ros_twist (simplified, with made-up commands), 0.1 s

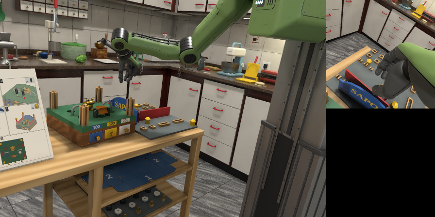R 390 -549 1003, 9 -18 -98, -73 -68 6, 22, tips 15 28 124, 24 65 125, 6 65 125, -10 40 67. Base. Camera 584 613 1225, -31 -91 -28, -95 29 12

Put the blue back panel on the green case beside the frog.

twist: {linear: {x: -0.014, y: -0.011, z: -0.077}, angular: {x: 0.31, y: 0.27, z: -0.32}}
gripper: {position: 0.022}
thumb: {thumb_x: 0.000, thumb_y: 0.000, thumb_z: 0.000}
index: {index_x: 0.000, index_y: 0.000, index_z: 0.000}
middle: {middle_x: 0.000, middle_y: 0.000, middle_z: 0.000}
ring: {ring_x: 0.000, ring_y: 0.000, ring_z: 0.000}
cmd_vel: {linear: {x: 0.000, y: 0.000}, angular: {z: 0.00}}
